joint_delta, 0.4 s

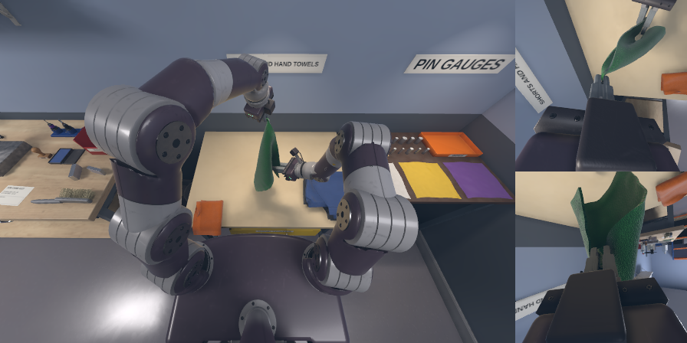R joints 9 18 55 93 107 51 12, 475 -86 1038, 48 68 -55, -84 54 -6, 11. L joints -26 15 3 90 -5 44 -90, 510 -18 1297, 44 -15 -88, -77 45 -46, 2. Torso joints 828. Base. Head 0 56. Camera 14 -1 1691, 56 0 -83, 0 -100 0

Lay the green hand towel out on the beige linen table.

R508491499510491502502495 L500500500500500501499498
